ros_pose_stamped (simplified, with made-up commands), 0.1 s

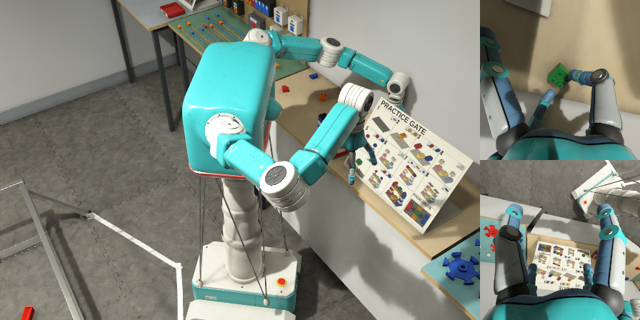R 383 -293 408, -1 0 -100, -15 99 0, 126, tips 0 -73 123, 72 0 123, 0 72 123, -72 0 123. L 574 345 40, 0 0 -100, -98 -22 0, 34, tips 0 26 122, 96 0 109, 0 -21 121, -95 0 109. Base. Camera 315 -1362 1375, -16 72 -67, 98 17 -5
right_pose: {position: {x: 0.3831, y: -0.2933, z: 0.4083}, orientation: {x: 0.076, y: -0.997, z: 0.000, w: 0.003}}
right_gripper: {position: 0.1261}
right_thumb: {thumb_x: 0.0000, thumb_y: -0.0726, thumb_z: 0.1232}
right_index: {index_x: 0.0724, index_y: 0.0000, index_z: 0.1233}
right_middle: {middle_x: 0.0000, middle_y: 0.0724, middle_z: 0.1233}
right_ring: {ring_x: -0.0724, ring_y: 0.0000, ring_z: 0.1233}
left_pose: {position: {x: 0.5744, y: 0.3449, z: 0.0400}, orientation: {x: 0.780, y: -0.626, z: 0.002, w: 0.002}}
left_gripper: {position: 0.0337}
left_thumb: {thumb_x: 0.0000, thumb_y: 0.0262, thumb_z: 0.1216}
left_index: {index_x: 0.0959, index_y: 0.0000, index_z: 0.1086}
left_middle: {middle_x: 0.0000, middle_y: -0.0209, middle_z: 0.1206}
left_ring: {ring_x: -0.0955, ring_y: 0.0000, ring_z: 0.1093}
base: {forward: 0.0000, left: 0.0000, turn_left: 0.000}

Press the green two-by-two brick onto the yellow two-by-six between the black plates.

right_pose: {position: {x: 0.3832, y: -0.2933, z: 0.4082}, orientation: {x: 0.076, y: -0.997, z: 0.000, w: 0.003}}
right_thumb: {thumb_x: 0.0000, thumb_y: -0.0725, thumb_z: 0.1232}
right_index: {index_x: 0.0723, index_y: 0.0000, index_z: 0.1233}
right_ring: {ring_x: -0.0723, ring_y: 0.0000, ring_z: 0.1233}
left_pose: {position: {x: 0.5744, y: 0.3428, z: 0.0262}, orientation: {x: 0.777, y: -0.629, z: 0.001, w: 0.002}}
left_gripper: {position: 0.0438}
left_thumb: {thumb_x: 0.0000, thumb_y: 0.0286, thumb_z: 0.1234}
left_index: {index_x: 0.0970, index_y: 0.0000, index_z: 0.1084}
left_middle: {middle_x: 0.0000, middle_y: -0.0283, middle_z: 0.1228}
left_ring: {ring_x: -0.0960, ring_y: 0.0000, ring_z: 0.1078}
base: {forward: -0.0001, left: 0.0000, turn_left: 0.000}
